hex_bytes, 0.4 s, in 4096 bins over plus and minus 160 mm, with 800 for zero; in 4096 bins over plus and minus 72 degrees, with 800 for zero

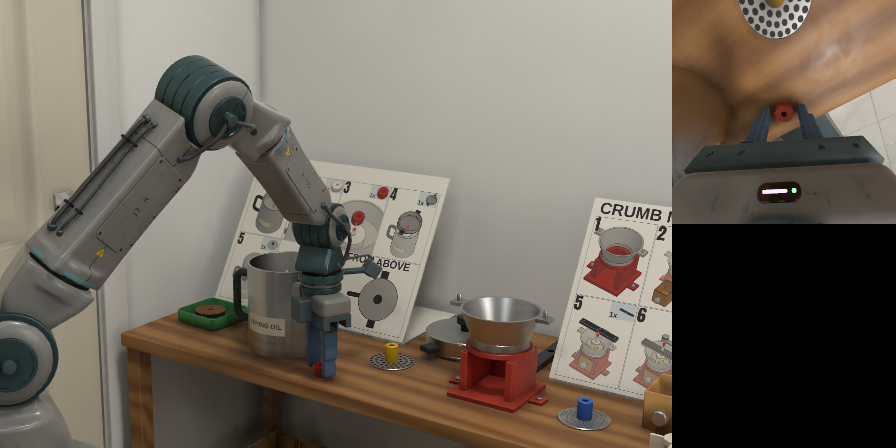R -19 598 1526, 1 100 0, 47 -1 -88, 40. Camera 618, 0 24 97, 100 -1 0

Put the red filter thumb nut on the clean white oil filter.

8007FF82A800800800A36
